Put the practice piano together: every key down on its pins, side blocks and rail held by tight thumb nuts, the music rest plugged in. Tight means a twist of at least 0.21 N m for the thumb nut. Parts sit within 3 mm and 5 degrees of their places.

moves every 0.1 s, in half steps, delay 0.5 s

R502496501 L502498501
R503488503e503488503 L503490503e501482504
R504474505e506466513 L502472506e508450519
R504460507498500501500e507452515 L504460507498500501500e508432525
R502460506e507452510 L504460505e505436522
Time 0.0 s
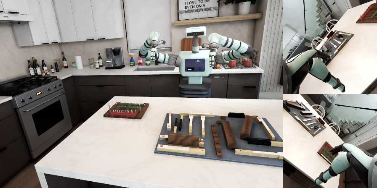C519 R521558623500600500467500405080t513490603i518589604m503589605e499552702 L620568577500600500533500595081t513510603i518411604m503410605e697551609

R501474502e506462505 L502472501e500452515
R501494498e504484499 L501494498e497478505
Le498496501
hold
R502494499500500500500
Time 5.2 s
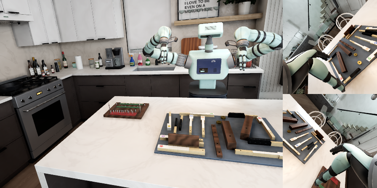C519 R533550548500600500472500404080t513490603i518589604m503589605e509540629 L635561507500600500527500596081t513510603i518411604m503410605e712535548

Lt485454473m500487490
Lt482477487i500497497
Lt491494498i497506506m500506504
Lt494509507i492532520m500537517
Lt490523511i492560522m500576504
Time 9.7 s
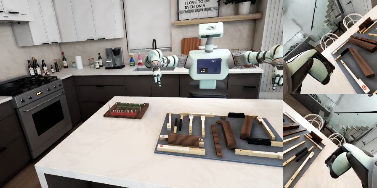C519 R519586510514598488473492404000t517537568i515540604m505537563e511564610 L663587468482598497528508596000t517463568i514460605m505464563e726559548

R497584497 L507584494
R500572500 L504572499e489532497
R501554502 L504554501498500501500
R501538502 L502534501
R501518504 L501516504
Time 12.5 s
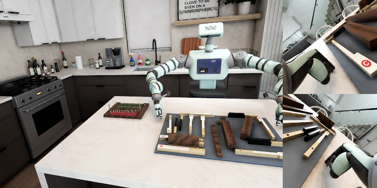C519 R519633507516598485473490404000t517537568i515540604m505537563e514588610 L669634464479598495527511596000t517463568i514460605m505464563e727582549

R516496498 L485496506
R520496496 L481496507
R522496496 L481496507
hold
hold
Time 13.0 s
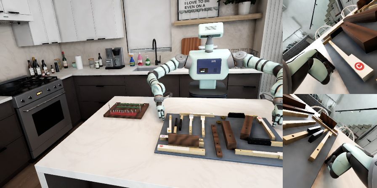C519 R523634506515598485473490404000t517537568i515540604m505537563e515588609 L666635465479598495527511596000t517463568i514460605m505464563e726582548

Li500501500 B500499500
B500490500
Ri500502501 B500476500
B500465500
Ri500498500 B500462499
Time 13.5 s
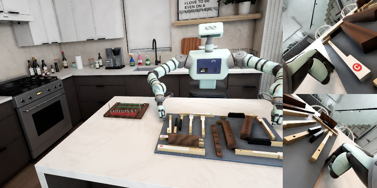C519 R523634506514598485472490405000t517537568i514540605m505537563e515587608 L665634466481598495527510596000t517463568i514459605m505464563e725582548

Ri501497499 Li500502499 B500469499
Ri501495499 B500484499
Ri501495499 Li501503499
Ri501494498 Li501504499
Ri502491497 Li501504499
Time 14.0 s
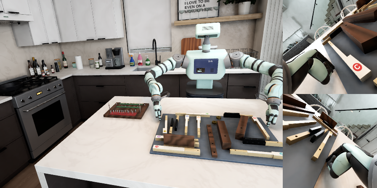C519 R512634509514598485472490405000t517537567i513548607m505537563e502588612 L654634469481598495526510596000t517463568i514459605m505464563e713582552

Ri502490497
R516498498i502489496 Li501507498
Li501507498
Ri502491497 Li502508497
Ri501492497 Li502509497
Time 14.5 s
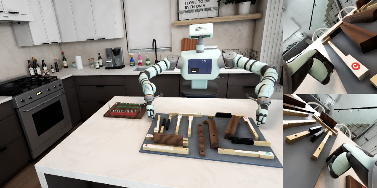C519 R507634511513598486471490405000t517537567i514545606m505537563e498587613 L649634470480598495527511596000t517463568i514455606m505464563e709582553

Ri502492497
Ri502491497 Li502508497
R523496508i502488496 L484498517i502509497
R526496518i502487495 L487498529i502510497
R526498526i502488496 L490498538i502514495
R528498534i502487495 L492498544
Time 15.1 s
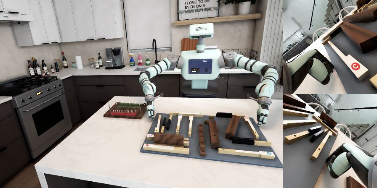C519 R507634510514598485472490405000t517537567i514544606m505537563e498587613 L649634470480598495526511596000t517463568i514456606m505464563e709582553

R532498539i503487495 L495498549
R533498545i503486495 L497496555i502511496
R536498552i503485494 L497496561
R539496558 L496496568
R542494561i500492496 L496496574
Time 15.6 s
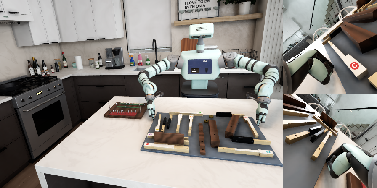C519 R508634515514598485471489405000t517537567i514544606m505537563e496587618 L650634475480598494526511596000t517463568i514458605m505464563e714581555

R539494564i502493497 L500496575
R539496564i502492496 L500496575
R539496564 L500496575
R539496564i502492496 L500496575
R541494563i500493497 L498496575
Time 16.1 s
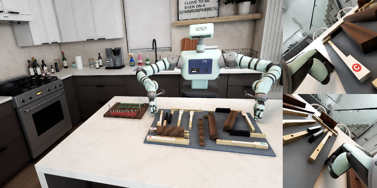C519 R512634529513598485472489405000t517537567i515538604m505537563e490585630 L654634489481598494526511596000t517463568i514459605m505464563e724579563

R540494561 L498496573
R538496560i502492496 L499496571
R536496554i501493497 L498496567
R535496548i501494497 L497496561
R533498543 L494496552
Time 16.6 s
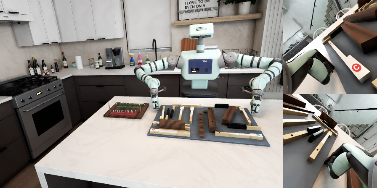C519 R517635547513598485472489405000t517536568i515537603m505537563e487581643 L659634506481598494526511596000t517463568i514459605m505464563e734574572

R531498537 L492496546
R527498530i502490497 L490496538
R525500522 L488496532
R524500512i502487496 L486496523
R521500507 Li502510496
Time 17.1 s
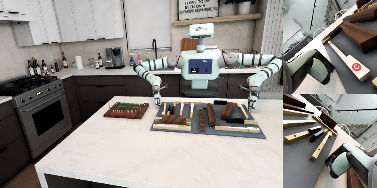C519 R522634561513598485472489405000t517537567i514544606m505537563e485576653 L663634520481598494526511596000t517463568i514460605m505464563e740569580

Ri503485495
Ri503484495
R518498505i503483494 L485496515i502509496
R509498510i503483493 L494496514
R496496516i503482493 L504496513
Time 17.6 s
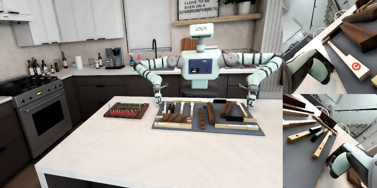C519 R523634565513598485471489405000t517537567i513547606m505537563e485574656 L665634524481598494526511596000t517463568i514459605m505464563e741567582

R488490516i504482492 L511490509i501508496
R483482513 L516482504501502502500
R483474507i500498499 L518474497i499499500
R485468504i499504502 L517468493i498498501
R487466504i499505502 L513466496i498495502
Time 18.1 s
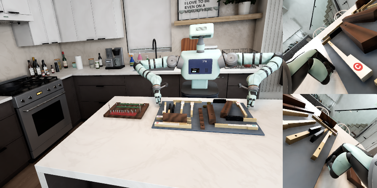C519 R522634566515598485472490405000t517537567i515536603m505537563e485573657 L665635525479598495527511596000t517464568i516464603m505464563e742566583

R490466503i499503502 L512466499
R495476504i499503501 L506476500i499497501
R499488504i499504502 Li499498501
L501496502
Ri499503501
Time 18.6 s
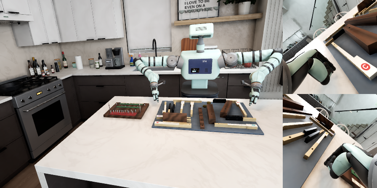C519 R518628568516598485473490404000t517537567i516534602m505537563e486563660 L669628525479598495528511595000t517464568i515464603m505464563e742558587

hold
hold
R501474502
R501450502
R501440502
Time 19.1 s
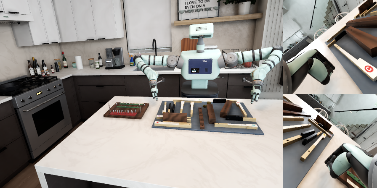C519 R517625568516598485473490404000t517537567i515539604m505537563e486561661 L670625525479598495528511595000t517463568i514460604m505464563e742556588

R501440502
R501442502
R501442502
R501440502
R501446502
R501466502
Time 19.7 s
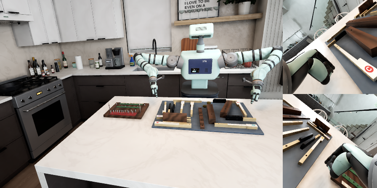C519 R517615568515598485473490404000t517537567i515538604m505537563e488552663 L670625525479598495528511595000t517463568i514460605m505464563e742556588

R501486502
hold
hold
hold
hold
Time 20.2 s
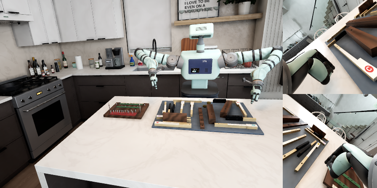C519 R517601568515598485473490404000t517537567i515538604m505537563e490545665 L670625525479598495528511595000t517463568i514460605m505464563e742556588

R499500502
hold
hold
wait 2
R502496501499500498500
R508496498499500496500
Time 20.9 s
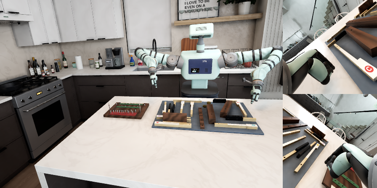C519 R517600568516598485473490404000t517537567i515538604m505537563e490545665 L670625525479598495528511595000t517463568i514460605m505464563e742556588

R513494494500500494500
R518494491500500494500e493512483
R524494489502500491500e493510477
R534490486501500489500e494510471
R539490485502500491500e493510467
R545488483504496493500e494506458
R549486484507494494500e497498453
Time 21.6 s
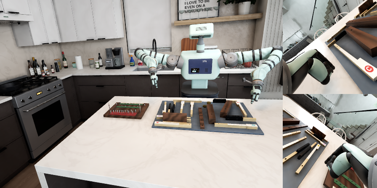C519 R519600567519597485472491404000t517537567i515538604m505537563e489547664 L670625525479598495528511595000t517463568i514460605m505464563e742556588

R552484485507494496500e502488449
R553482487506494500500e506478448
R551480490507494504500e511466449
R545478496507496509500e517460451
R535476498506498513500e522454459
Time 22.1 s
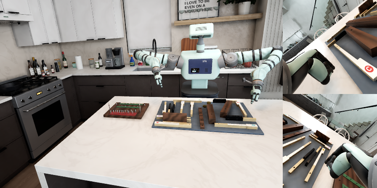C519 R530598562527596489473496404000t517537567i515538604m505537563e488548654 L670625525479598495528511595000t517463568i514460605m505464563e742556588

R527474501507498517500e525448464
R518474503505500517500e529446471
R510474506503502518500e528446482
R502474506503504518500e528450488
R496476507502506516500e527456492
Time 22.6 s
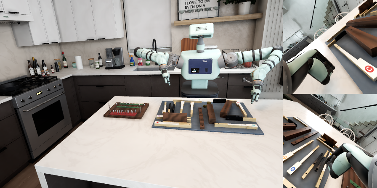C519 R543594560523597496478502403000t517537567i515538604m505537563e491539641 L670625525479598496528511595000t517463568i514460605m505464563e742556588

R493478506500506515500e522464498
R493480504499504511500e519470501
R495488505500504506500
R497492505
R499496502501500502500
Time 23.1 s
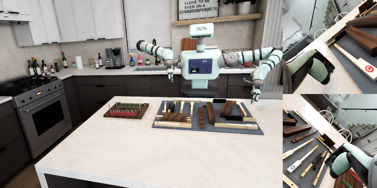C519 R545588560507600500475502403000t517537567i515538604m505537563e498525637 L670625525479598495528511595000t517463568i514460605m505464563e742556588

hold
hold
L501480502
L499460502
L495440505
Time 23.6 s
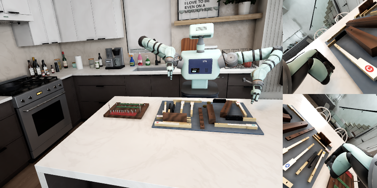C519 R544585561500600500472500404000t517537567i515538604m505537563e501521637 L670625525479598495528511595000t517463568i514460605m505464563e742556588

L490424507501500498500
L479412508501500496500
L470408511500500494500
L456410514502500491500
L445416518504500491500
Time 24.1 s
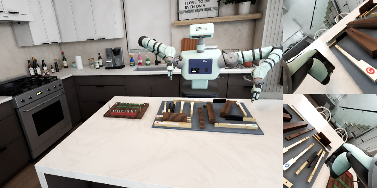C519 R544585561500600500472500404000t517537567i515538604m505537563e501521637 L670620524479598495528511595000t517463568i514460605m505464563e742551590

L433428521505500488500e466526422
L426440523504500484500e446522403
L424456526502500485500
L432470523502500485500
L447482519503500487500
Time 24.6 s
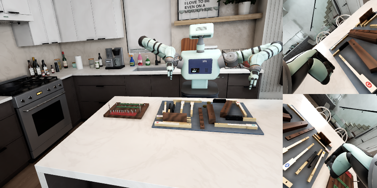C519 R544585561500600500472500404000t517537567i515538604m505537563e501521637 L662597527485599496528508596000t517463568i514460605m505464563e740550586

L463492515502500491500
L482496509
hold
hold
L501498502
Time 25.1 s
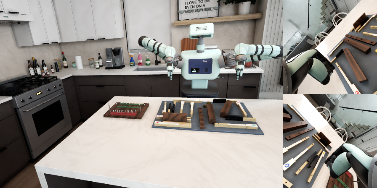C519 R543585561500600500472500404000t517537567i515538604m505537563e501521637 L644584533498600500528501596000t517463568i514460605m505464563e724552564

hold
Lt500499506i499492502m500500503
Lt499507524i500477504m499496518
Lt497527536i502462502m499477536
Lt496543530i505463499m500456538
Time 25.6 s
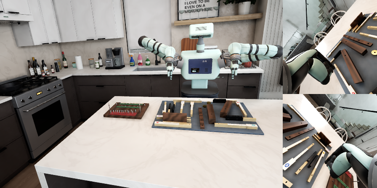C519 R544585561500600500472500404000t517537567i515538604m505537563e501521637 L640584534500600500528500596000t517463568i514460605m505464563e721551561

Lt497540515i505473497m502455525
Lt498526501i503484496m501466508
Lt499512498i502493498m501483500
Lm500492499
Li501497499
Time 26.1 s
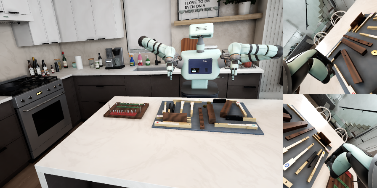C519 R543585561500600500472500404000t517537567i515538604m505537563e501521637 L640584534500600500528500596019t515475597i515433608m505454590e721551561

hold
Rt500500507i499509503m500499503
Rt499493524i499523504m500503518
Rt496473536i501536503m499522536
Rt496458530i504541499m500544538
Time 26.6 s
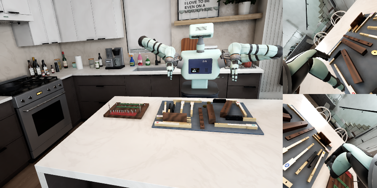C519 R544585561500600500472500404000t517537567i515538604m505537563e501521637 L640584534500600500528500596081t513510603i519412605m506411605e721551561

Rt497459515i505529498m498545525
Ri505521496m502534508
Rt499488497m502518500
hold
hold
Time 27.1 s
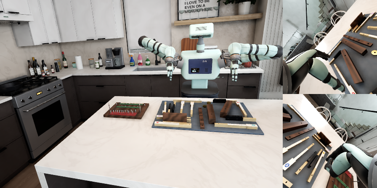C519 R544585561500600500472500404015t515525597i514562608m504545590e501521637 L640584534500600500528500596081t513510603i520411604m505410605e721551561

Rt500499500m500501500
hold
hold
hold
R488488508500498500500 L488492503500508500500t500492501i500503501m500503500
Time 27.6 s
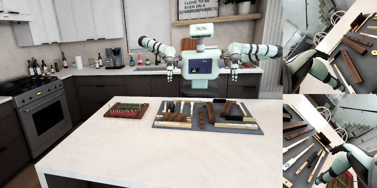C519 R544585561500600500472500404080t513490603i520589604m505589605e501521637 L640584534500600500528500596081t513510603i520411604m505410605e721551561

R471480514500496500500 L472488504500520500500t500487501i500509501m500509500
R446484524500492500500 L454492505500532500500t500485501i500512501m500512500
R428492533500488500500 L439498505500542500500t500487500i500510500m500512500
R413498537500486500500 L427502506498550501500t500488500i501509499m500512500
R405498539500484500500 L421508506499554502500t500486500i500510500m500512500
R404498542500484500500 L421514506501556502500t500485500i500511500m500512500
R408496541501484502500 L423516505500556500500t500488500i500512500m500512500e436556466
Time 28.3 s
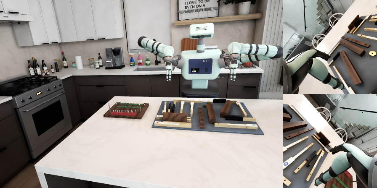C519 R539582563500600500475500403080t513490603i520589604m505590605e497525645 L636583534500600500538500592072t513501604i519417606m505416605e717553558

R417498536501484502500 L424520505498556501500t500497500i500512500m500512500
R428500531501486502500 L424526505499556502500t500497500i500506500m500505500
R448506523501492502500 L423532505501556502500t500498500i500506500m500505500
R471514514501496502500 L423538505501554502500t500496499i500502499m500502499
R490510507 L424548505499554502500t501485495i499508497m500508497
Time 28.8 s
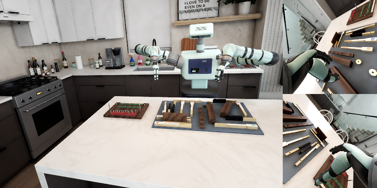C519 R514582573501600500489500401080t513490603i520589604m505590605e491543668 L615586535501600501577499563035t513482605i520433606m505434605e702565548

L427558506499554502500t500498499i500502499m500502499
L431568507500550500500t501489497i499506499m500505499
L441578504498544501500t500507503i501497502m500498502e425560515
R503496503 L457578504499532502500t500499500i500499500m500501500
L472572504499522502500t499508502i501497501m500497501
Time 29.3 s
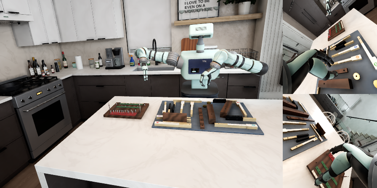C519 R499585579500600500498500400080t513490603i520589604m505590605e492549675 L593595536501600501599499515019t513476604i520444605m505444605e682578544

L486556502498512501500
L497540503
L502520501
L502504501
hold
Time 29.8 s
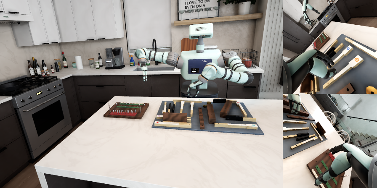C519 R499585579500600500498500400080t513490603i520589604m505590605e492550675 L577615537500600501597500475012t513471603i520446605m505447604e665593548

hold
hold
R502496501
hold
R504494501 L504496501
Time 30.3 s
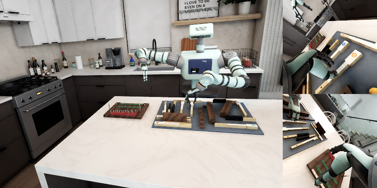C519 R499585579500600500498500400080t513490603i520589604m505590605e492550675 L575623537500600500596500472018t512476604i520445605m505445605e664596549

R506494500
L504498501
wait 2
L502508499
L504522499
L504528499
L504526499
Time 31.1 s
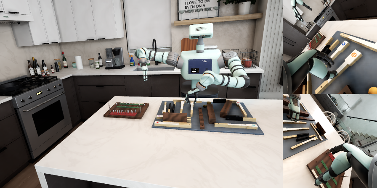C519 R499585579500600500498500400080t513490603i520589604m505590605e492549675 L575623537500600500596500472018t512476604i520445605m505445605e665596549

L504524501
L502520501
L502510501
hold
hold
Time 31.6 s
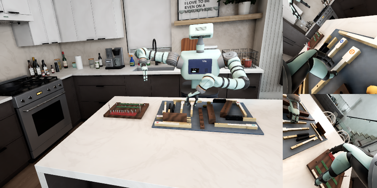C519 R499585579500600500498500400080t513490603i520589604m505590605e492549675 L576629537500600500596500472018t512476604i520445605m505445605e665599550

hold
Lt501495500i500505500m500504500
hold
Li500505500m500504500
Lt500496500i500505500m500505500
Lt500501500i500501500
Lt500499500i499501500m499500500
